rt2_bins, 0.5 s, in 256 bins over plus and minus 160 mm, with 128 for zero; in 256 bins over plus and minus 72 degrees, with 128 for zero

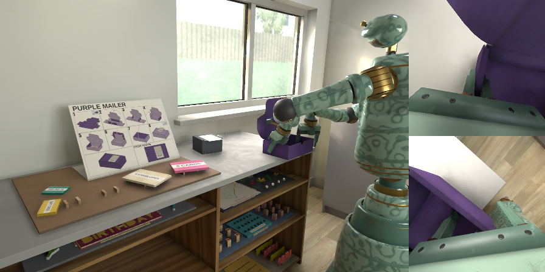R 436 -114 32, 15 -14 -98, -70 -72 0, 89. L 529 112 28, 48 -6 -88, -11 -99 0, 9. Base. Camera -157 1382 440, 66 -72 -23, -74 -68 1

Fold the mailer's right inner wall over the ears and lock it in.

0 150 124 130 123 122 165 121 128 128 128 128 128 128 254 128 128 128
